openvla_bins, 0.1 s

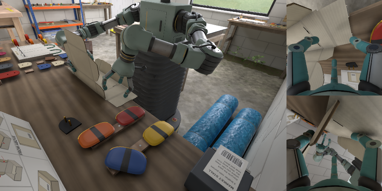R -326 -164 843, 64 74 -21, 67 -40 63, 104, tips 0 -63 147, 46 30 146, -53 31 147. L -116 -36 673, -35 71 62, 73 61 -29, 89, tips 0 53 147, 45 -26 147, -45 -26 147. Base. Camera 1242, 6 -80 -59

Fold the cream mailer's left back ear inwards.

128 128 128 128 128 128 233 128 128 128 128 128 128 128 128 128 122 129 134 128 128 128 163 128 128 128 128 128 128 128 128 128 128 128 128
